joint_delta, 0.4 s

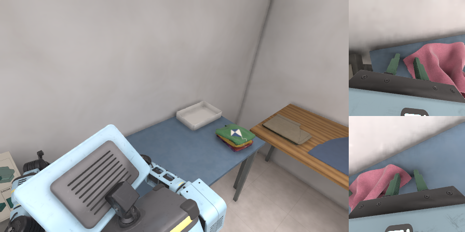R joints 120 -9 -76 27 52 -66 51, 793 -25 18, 56 -4 -83, -18 -98 -7, 36. L joints 116 15 -65 35 73 -59 -8, 823 186 19, 53 -28 -80, -42 -91 4, 37. Torso joints 276. Base. Camera -144 67 911, 64 -51 -57, -61 -79 2

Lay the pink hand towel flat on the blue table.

R505483503470503508488495 L511505462510528510514494 T496 B500500500
